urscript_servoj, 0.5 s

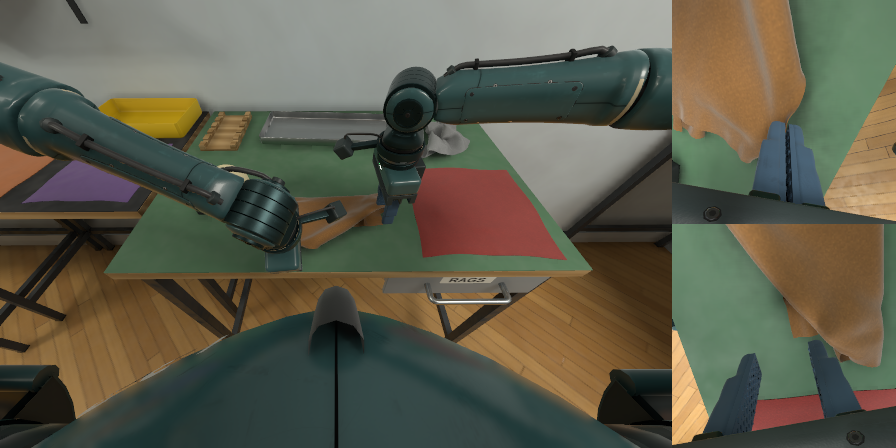R joints 104 31 -104 107 97 -79 -22, 432 -96 886, 5 0 -100, 99 11 5, 38. L joints 107 27 -116 133 63 -74 27, 373 82 845, 43 0 -90, -90 -10 -43, 1. Torso joints 304. Base. Head 0 50. Camera 106 0 1227, 64 0 -77, 0 -100 0
servoj([1.8215, 0.5420, -1.8228, 1.8626, 1.6955, -1.3872, -0.3890]) # right
rq_move(166) # right
servoj([1.8713, 0.4674, -2.0319, 2.3194, 1.1075, -1.2927, 0.4768]) # left
rq_move(252) # left
set_torso([0.304])
set_base([0.000, 0.000, 0.0000])
set_head([0.0009, 0.8719])

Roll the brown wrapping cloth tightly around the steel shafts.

servoj([1.8715, 0.4672, -2.0323, 2.3201, 1.1063, -1.2932, 0.4780]) # left
rq_move(255) # left
set_head([0.0029, 0.8717])
